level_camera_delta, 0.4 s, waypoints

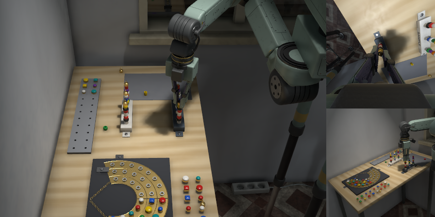R 66 810 992, 0 100 0, -93 0 36, 11. Camera 1731, 1 65 76, 100 -2 0

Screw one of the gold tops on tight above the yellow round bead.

R500499500500452500511
